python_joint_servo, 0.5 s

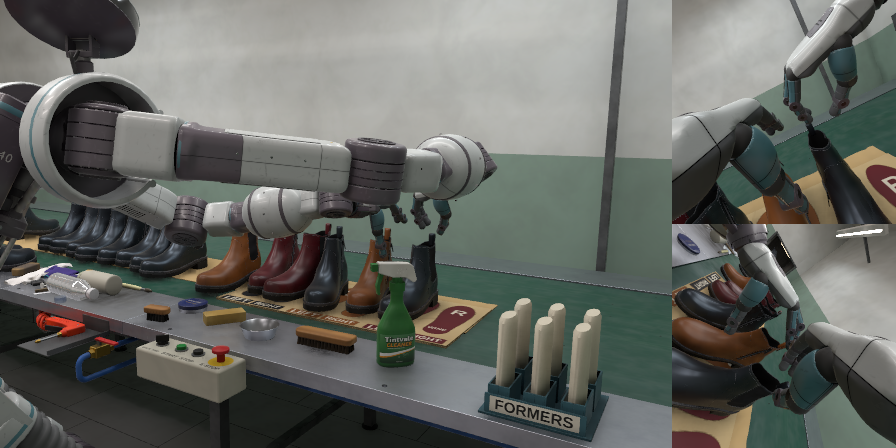R joints 109 44 -80 55 133 -64 -98, 948 -304 985, 39 22 -89, -2 97 23, 34, tips 21 31 153, 30 85 154, 6 85 155. L joints 88 2 -68 83 -12 -82 80, 885 -213 956, 56 -2 -83, -82 -18 -55, 119, tips 25 13 152, 30 -128 154, 6 -131 154. Torso joints 422. Base. Camera -404 -1236 1253, 71 68 -16, 69 -72 1
right.servo_j([1.911, 0.761, -1.388, 0.963, 2.318, -1.112, -1.713])
right.gripper.move(0.034)
right.move_thumb(0.021, 0.031, 0.153)
right.move_index(0.030, 0.085, 0.154)
right.move_middle(0.006, 0.085, 0.155)
left.servo_j([1.530, 0.030, -1.193, 1.446, -0.211, -1.434, 1.397])
left.gripper.move(0.119)
left.move_thumb(0.025, 0.013, 0.152)
left.move_index(0.030, -0.128, 0.154)
left.move_middle(0.006, -0.131, 0.154)
torso.move(0.422)
base.move(0.000, 0.000, 0.000)

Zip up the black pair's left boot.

right.servo_j([1.912, 0.762, -1.390, 0.966, 2.315, -1.108, -1.711])
right.move_thumb(0.020, 0.031, 0.153)
left.servo_j([1.532, 0.012, -1.193, 1.425, -0.213, -1.423, 1.394])
left.move_thumb(0.022, 0.014, 0.152)
left.move_index(0.030, -0.130, 0.154)
